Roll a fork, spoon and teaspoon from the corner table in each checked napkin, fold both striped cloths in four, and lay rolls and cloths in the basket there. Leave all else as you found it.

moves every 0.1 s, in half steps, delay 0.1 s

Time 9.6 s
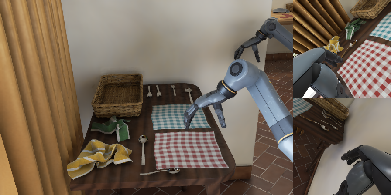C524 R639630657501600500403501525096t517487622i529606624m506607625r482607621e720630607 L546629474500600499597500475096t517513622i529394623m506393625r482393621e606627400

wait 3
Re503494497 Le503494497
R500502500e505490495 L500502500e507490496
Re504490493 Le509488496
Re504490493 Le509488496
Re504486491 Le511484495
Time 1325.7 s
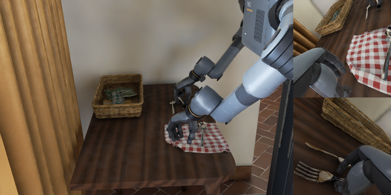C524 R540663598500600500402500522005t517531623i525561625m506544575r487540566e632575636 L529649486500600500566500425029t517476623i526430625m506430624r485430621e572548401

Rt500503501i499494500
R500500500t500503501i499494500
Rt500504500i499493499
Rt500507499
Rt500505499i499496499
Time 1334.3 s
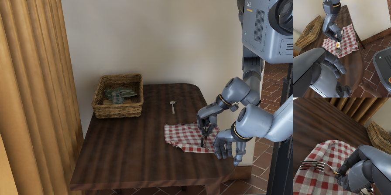C524 R554659509500600497404501528000t515542622i524547623m506545564r486543556e620612584 L563649453500600500533500405029t517476623i526430625m506430624r485430621e605530393

R502506502488502501500
R502506500490502499500
R502504500494500499500
hold
hold
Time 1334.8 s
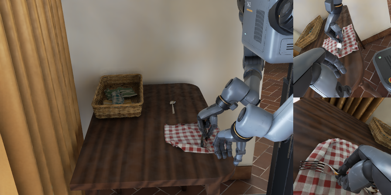C524 R555661509500599488404504529000t515542622i524547623m506545564r486543556e622611587 L563649453500600500533500405029t517476623i526430625m506430624r485430621e605530393

Rt503508497i500492496
Rt501503499i500497499
R502500502t500499500i500501500
Rt500499500i500501500
Rt501499500i500501500
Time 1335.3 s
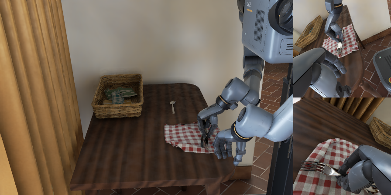C524 R555661509500599488404504529000t514541622i524549624m506545564r486543556e622611587 L563649453500600500533500405029t517476623i526430625m506430624r485430621e605530393

Rt502492501i501509501m500499504r500498504
Ri501510501m500498507r500499505
Rt502494501i501509501m500498508r500499505
Rm500500506r500499506
Rt501498500m500501504
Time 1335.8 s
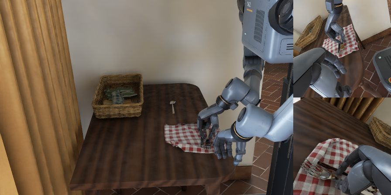C524 R555661509500599488404504529003t516532623i525560625m506543571r487541562e622611587 L563649453500600500533500405029t517476623i526430625m506430624r485430621e605530393

Ri500501500r500499504
Ri500501500
R502500500m500500501
hold
R502500500
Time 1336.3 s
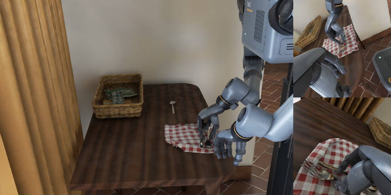C524 R555661509500599488404504529005t517531623i525562625m506544575r487540567e622611587 L563649453500600500533500405029t517476623i526430625m506430624r485430621e605530393

hold
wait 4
R504496504508506501500
R507492507514512500500
R507494507516514500500
R505496509514516498500e497504476
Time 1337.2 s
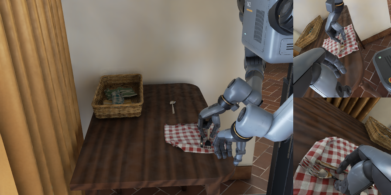C524 R556660510500600494406502534005t517531623i525562625m506544575r487540567e623611584 L563649453500600500533500405029t517476623i526430625m506430624r485430621e605530393

R506500515510518499500
R504502518504520500500
R506506515500520500500
R505508509500518500500
R503508506500510500500
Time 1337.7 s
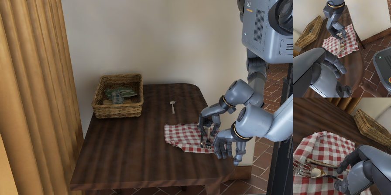C524 R558661514500600500414500550005t517531623i525562625m506544575r487540567e624612580 L563649453500600500533500405029t517476623i526430625m506430624r485430621e605530393

R500506502
R498508502
R498508500
R500506500
hold
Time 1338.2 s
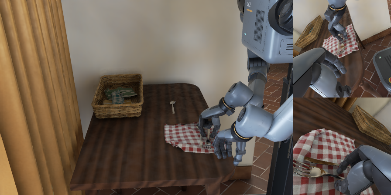C524 R558663515500600500415500553005t517531623i525562625m506544575r487540567e625611579 L563649453500600500533500405029t517476623i526430625m506430624r485430621e605530393

hold
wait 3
Rt500501501i500497500
Rt500503501i499495500
Rt500504500i499494500
Rt500506500i499494500
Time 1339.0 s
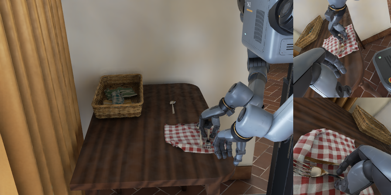C524 R558663515500600500415500553002t517532624i525558625m506544575r487540567e625611579 L563649453500600500533500405029t517476623i526430625m506430624r485430621e605530393

Rt500506500i499494500
Rt500503500
Rt500506498i499492497
Rt501511497i499487496m500500497r500500498
Rt502514496i499485495r500500497
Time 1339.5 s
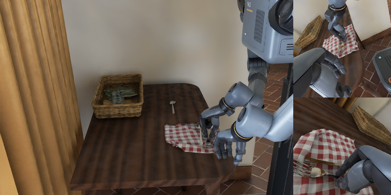C524 R558663515500600500415500553000t516536624i524554626m506544575r487540567e625611579 L563649453500600500533500405029t517476623i526430625m506430624r485430621e605530393

Rm500500497r500500497
Rm500500497r500500497
Rt503515496i499486495m500500497r500500497
Rt502512497i499490497m500500497r500500497
hold
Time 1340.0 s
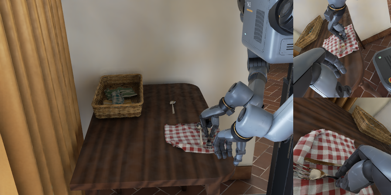C524 R558663514500600500415500553000t515535624i524551625m506544569r487540562e625611579 L563649453500600500533500405029t517476623i526430625m506430624r485430621e605530393

Rt503512497m500500498r500501498
hold
hold
R502502502
R500498502
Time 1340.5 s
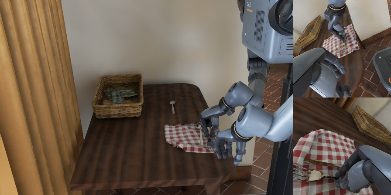C524 R558662515500600500415500553000t514535625i524550625m506544567r487541559e625611579 L563649453500600500533500405029t517476623i526430625m506430624r485430621e605530393

R500496500
R500496500t503511497i500494498m500500501r500500501
R500494500t503512497i500494498
R500492500t503511497m500500499r500501499
Rt502503500i500503501m500500501r500500501
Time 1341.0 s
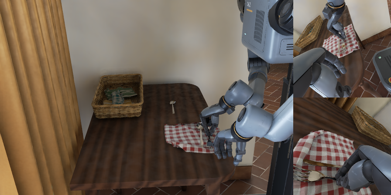C524 R558661515500600500415500553000t514539624i523547624m506544568r487541560e625611579 L563649453500600500533500405029t517476623i526430625m506430624r485430621e605530393

Rm500500504r500499504
Ri500503501m500500505r500499505
Rm500500505r500499504
Rr500500503
Rm500500502
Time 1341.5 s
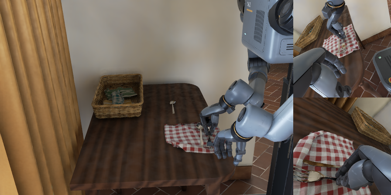C524 R558660515500600500415500553000t515540624i524550625m506544574r487540565e625611579 L563649453500600500533500405029t517476623i526430625m506430624r485430621e605530393

hold
Rm500500501r500500501
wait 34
Ri500501500
hold
hold
R500488502t501500499i500504501
R501474506t501495500i501510502
R499472510t502491499i501509500
R498476516t501491499i501513501
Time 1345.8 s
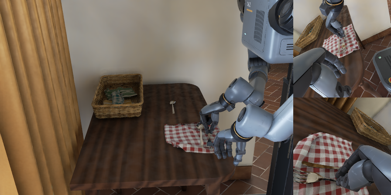C524 R558657515500600500415500553000t516537624i524552625m506544575r487540567e626611579 L563649453500600500533500405029t517476623i526430625m506430624r485430621e605530393

R491482529500498500500t501494499i501512500
R483484544i500506500
R477486559500498500500e497494547
R470486572500496500500e496492557
R465488581e499488559
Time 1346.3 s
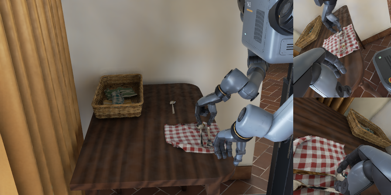C524 R554652527500600500414500551008t517529623i525563625m506544575r487540567e626610590 L563649453500600500533500405029t517476623i526430625m506430624r485430621e605530393

R465490583500498500500e501486558
R465492581502496500500
R467496578
R469500576
R469502576
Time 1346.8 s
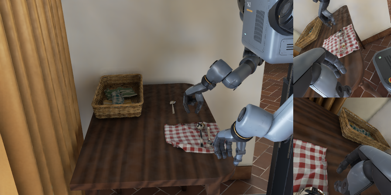C524 R545650547500600500413500549008t517529623i525563625m506544575r487540567e627606602 L563649453500600500533500405029t517476623i526430625m506430624r485430621e605530393

R467504578500498502500e500474550
R467504580e496472553
R467506580e497474545
R467508578500500500500e498474538
R468510572
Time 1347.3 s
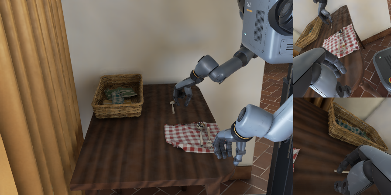C524 R536651569500600500412500548008t517529623i525563625m506544575r487540567e627599615 L563649453500600500533500405029t517476623i526430625m506430624r485430621e605530393

R471512566
R476512557
R481512548
R486512536500498500500
R491514527
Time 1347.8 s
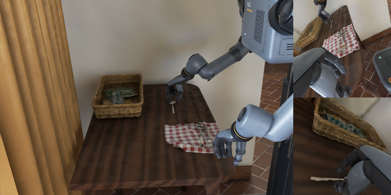C524 R529655586500600500412500548008t517529623i525563625m506544575r487540567e626594622 L563649453500600500533500405029t517476623i526430625m506430624r485430621e605530393

R494516519
R496518515e496496504
R497512508e496498504
R498506504e498500502
hold
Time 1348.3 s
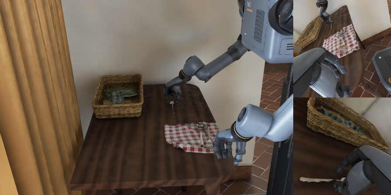C524 R527659591500600500412500547008t517529623i525563625m506544575r487540567e626593623 L563649453500600500533500405029t517476623i526430625m506430624r485430621e605530393

hold
R500504500
R500510500
R500514500
R500514500
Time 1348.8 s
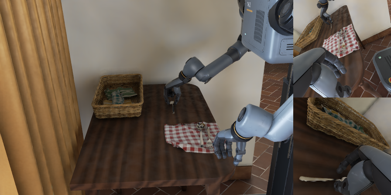C524 R527660591500600500412500547008t517529623i525563625m506544575r487540567e625593623 L563649453500600500533500405029t517476623i526430625m506430624r485430621e605530393

R500514502
R500512500
R500506500
R500502500
hold
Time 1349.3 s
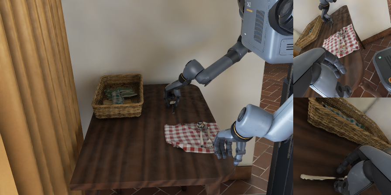C524 R527663591500600500412500547008t517529623i525563625m506544575r487540567e625594622 L563649453500600500533500405029t517476623i526430625m506430624r485430621e605530393

hold
Rt500502501i500496500
Rt500504501i500494500
Rt500504500i499493499
Rt500506500i499493500
Rt500506500i500494500
Rt500505500i500494500
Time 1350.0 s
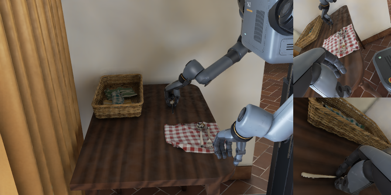C524 R527663591500600500412500547000t517535624i524555626m506544575r487540567e625594622 L563649453500600500533500405029t517476623i526430625m506430624r485430621e605530393

Rt500504500i500496499
Rt500505498i499493497m500500499
Rt501511496i499490496m500500497r500500497
Rt503515494i499488494
Rt504516494i499491495m500500497r500500497
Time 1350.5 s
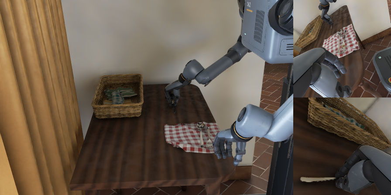C524 R527663591500600500412500547000t515536624i524548624m506544573r487540565e625594622 L563649453500600500533500405029t517476623i526430625m506430624r485430621e605530393

Rt504517495i499492497m500500497r500500497
Ri499490496m500500497r500500497
Rt505513497m500500497r500500497
hold
Ri499487494m500500497r500501497
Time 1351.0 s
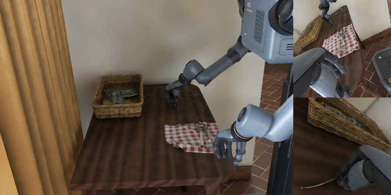C524 R527663591500600500412500547000t514541623i524549624m506544568r487540560e625594622 L563649453500600500533500405029t517476623i526430625m506430624r485430621e605530393

hold
Rm500500497r500501498
hold
Ri499488495m500501498r500501499
hold
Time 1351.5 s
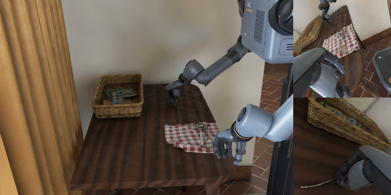C524 R527663591500600500412500547000t514541623i524548624m506544564r487542557e625594622 L563649453500600500533500405029t517476623i526430625m506430624r485430621e605530393

hold
hold
R500494500t507513495
R500488500
R500488500
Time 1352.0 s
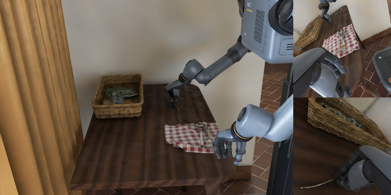C524 R527662591500600500412500547000t515541623i524548624m506545564r486542557e625594622 L563649453500600500533500405029t517476623i526430625m506430624r485430621e605530393

R500488500
R500488498
R502490496
R503492492
R503492490
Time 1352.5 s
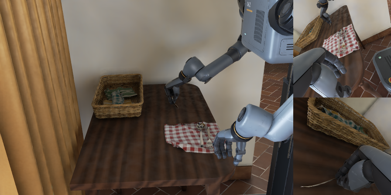C524 R527660590500600500412500547000t515541623i524548624m506545564r486542557e626594623 L563649453500600500533500405029t517476623i526430625m506430624r485430621e605530393

R505492487
R505492487
R503496492
hold
hold
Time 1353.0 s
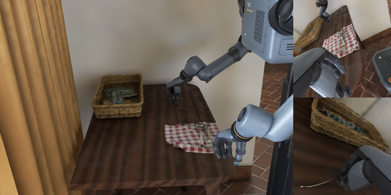C524 R528658588500600500412500547000t515541623i524548624m506545564r486542557e626594622 L563649453500600500533500405029t517476623i526430625m506430624r485430621e605530393

hold
R506492479500502500500e498504496
R513486458e498512486
R516484450500504500500e499516478
R518486450t508514495e499518476
R518490448500502500500e499518476
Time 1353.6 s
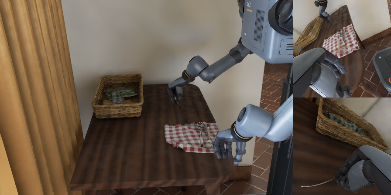C524 R530655579500600500413500549000t515541623i524548624m506545564r486542557e626597618 L563649453500600500533500405029t517476623i526430625m506430624r485430621e605530393

R516494450500504500500
R516496450500504500500
R518498450500504500500
R520500447500506500500
R520500445500506500500
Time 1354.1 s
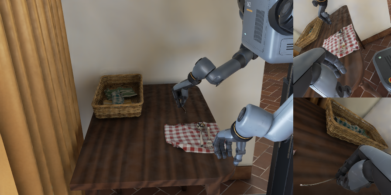C524 R535654566500600500414500551000t516541623i524548624m506545564r486542557e626602611 L563649453500600500533500405029t517476623i526430625m506430624r485430621e605530393

R522498445500504500500e494518466
R522500445500504498500e494516468
R522500445498506498500e496516462
R522500445498506500500
R522500447500506500500
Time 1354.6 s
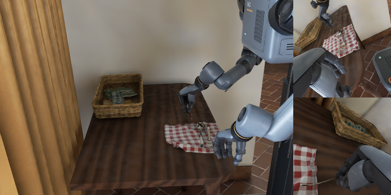C524 R541653551500600500417500556000t516541623i524548624m506545564r486542557e625607601 L563649453500600500533500405029t517476623i526430625m506430624r485430621e605530393

R520500447500506500500
R518500448500506500500
R518500450500504500500
R519500452500504500500
R517500454500506498500e492508465
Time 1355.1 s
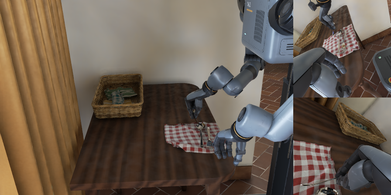C524 R546653537500600500420500560000t516541623i524548624m506545564r486542557e625610590 L563649453500600500533500405029t517476623i526430625m506430624r485430621e605530393

R515500458500506498500
R512500460500504500500
R510500463
R510502463
R508504467
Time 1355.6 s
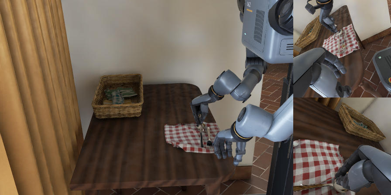C524 R550654525500600500423500564000t516541623i524548624m506545564r486542557e623612581 L563649453500600500533500405029t517476623i526430625m506430624r485430621e605530393

R508506467
R508508469
R507510471
R505510473498502500500
R505508475
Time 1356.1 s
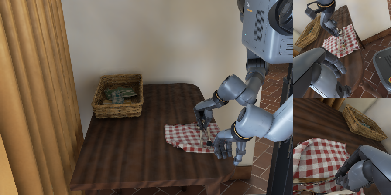C524 R552656515500600500423500564000t516541623i524548624m506545564r486542557e622612573 L563649453500600500533500405029t517476623i526430625m506430624r485430621e605530393

R502504486500500500500
hold
hold
hold
R500500500
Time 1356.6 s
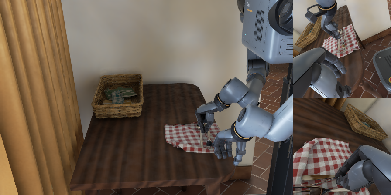C524 R553657513500600500423500564000t516541623i524548624m506545564r486542557e622612571 L563649453500600500533500405029t517476623i526430625m506430624r485430621e605530393

R500502500
R500506500
R502508500
R502508500
R500508500
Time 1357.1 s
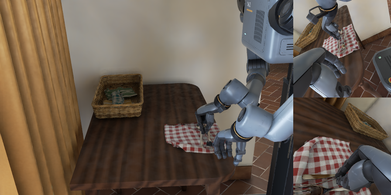C524 R553658513500600500423500564000t516541623i524548624m506545564r486542557e622612571 L563649453500600500533500405029t517476623i526430625m506430624r485430621e605530393

R500510500
R502510500
R502508500
R500506500
hold
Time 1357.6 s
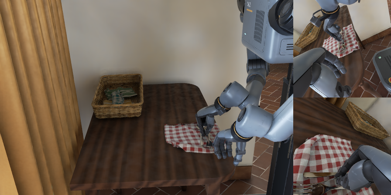C524 R553661513500600500423500564000t516541623i524548624m506545564r486542557e622612571 L563649453500600500533500405029t517476623i526430625m506430624r485430621e605530393

hold
hold
hold
hold
Rt504507498i500494498
Rt501500500i500501500
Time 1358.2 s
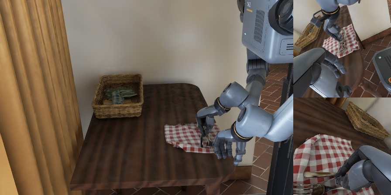C524 R553661513500600500423500564000t516540623i524548624m506545564r486542557e622612571 L563649453500600500533500405029t517476623i526430625m506430624r485430621e605530393

Rt500499500
Rt500499500i500502501
Rt500499499i500503501
Rt501499499i500504501
Rt502492500i501514501m500499504r500499504
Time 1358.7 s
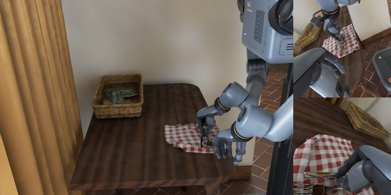C524 R553661513500600500423500564000t515537623i524549625m506545564r486542557e622612571 L563649453500600500533500405029t517476623i526430625m506430624r485430621e605530393

Rt503489500i502519501m500500506r500499505
Rt501492500i502522499m500500506r500499505
Rt500498500i501513497m500500506r500499505
Rt500501500i501505498m500500505r500499505
Ri499494501m500500504
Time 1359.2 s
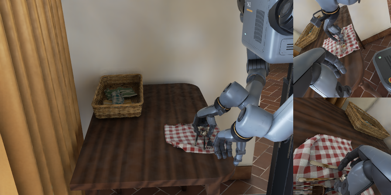C524 R553661513500600500423500564013t517528623i526570623m506544572r487541564e622612571 L563649453500600500533500405029t517476623i526430625m506430624r485430621e605530393

Rt500501500i499492502
Ri499492501
hold
hold
hold
R500496500
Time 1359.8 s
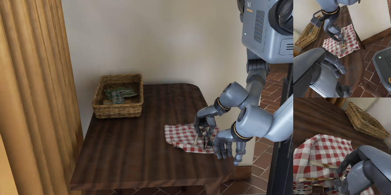C524 R553661513500600500423500564007t517529623i525561625m506544575r487540567e622612571 L563649453500600500533500405029t517476623i526430625m506430624r485430621e605530393

R500490500
R500488500t500501500
R500490500t500502500
R502490500
R502490500e494502503
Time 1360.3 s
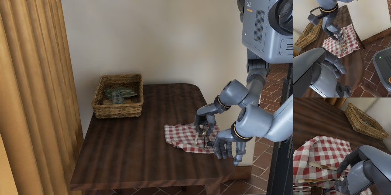C524 R553658513500600500423500564006t517530623i525561625m506544575r487540567e622612571 L563649453500600500533500405029t517476623i526430625m506430624r485430621e605530393

R500494500
hold
hold
R498500500500494500500t500496500i501504500
R498498498500490500500t500490500i501510500
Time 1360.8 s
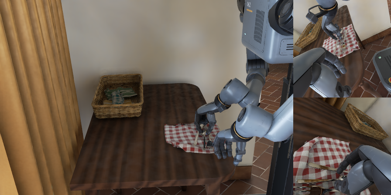C524 R553657512500600500422500563006t517530623i525562625m506544575r487540567e621612572 L563649453500600500533500405029t517476623i526430625m506430624r485430621e605530393

R498500496500488500500t500486500i502514500
R498500496500488500500t500483500i502516500
R498500496500486500500t500483500i502516500
R495498494500486500500i501511500
R496500496500488500500
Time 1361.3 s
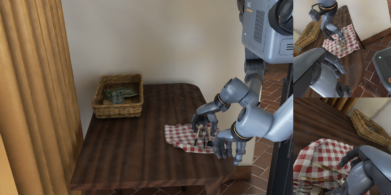C524 R552657511500600500415500553041t517508623i527585625m506544575r487540567e620613575 L563649453500600500533500405029t517476623i526430625m506430624r485430621e605530393

R496500496500488500500
R498500496500488500500
R498500496500488500500
R498500496500488500500
R496498496500488500500
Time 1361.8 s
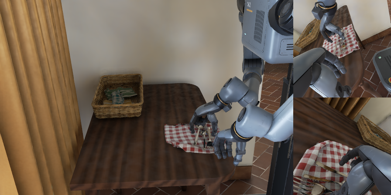C524 R551657510500600500410500544044t517505623i527587625m506544575r487540567e619613577 L563649453500600500533500405029t517476623i526430625m506430624r485430621e605530393

R496498496500488500500
R497500494500488500500
R497500494500486500500
R496500496500486500500
R496500496500488500500
